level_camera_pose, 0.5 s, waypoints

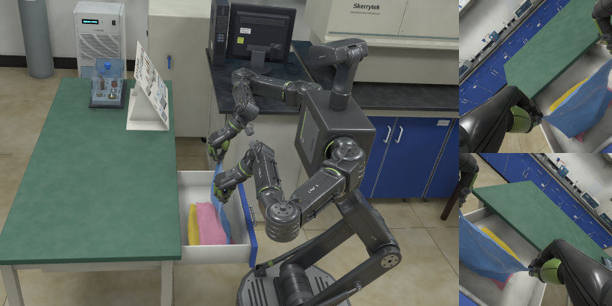R 53 1001 1479, 5 100 1, -97 5 -23, 0, tips 14 44 125, 21 51 126, 7 48 126, -10 43 56, -22 42 51. L 77 1004 1256, 3 100 1, 100 -3 0, 0, tips 13 -43 124, 21 -50 126, 5 -47 125, -10 -43 56, -22 -42 51. Base. Camera 1918, 5 55 84, 100 -9 0
R513750620505600501403505477000t500500500i500500500m500500500r500500500l500500500 L519751564503600501600497500000t500500500i500500500m500500500r500500500l500500500 B500500500

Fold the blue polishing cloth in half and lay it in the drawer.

R506756619502600500403502477000t504526488i498485494m498488494r500499500 L512756563500600501600500500000t504476489i498515494m501511493
